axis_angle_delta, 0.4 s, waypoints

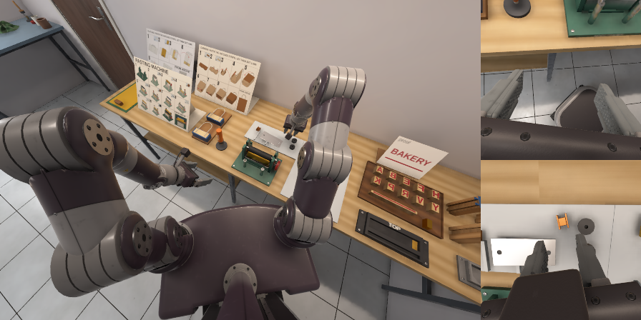R 520 -352 90, 29 -11 -95, -46 -89 -3, 39. L 326 110 131, 36 -50 -79, -80 -60 1, 94. Base. Camera 9 -11 744, 50 -7 -86, -15 -99 0

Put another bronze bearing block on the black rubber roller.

right position: 0.4 -0.7 -0.6; rotation: -0.55 0.04 0.83 3.0
left position: 0.0 0.0 0.0
base: 0.0 0.0 0.0
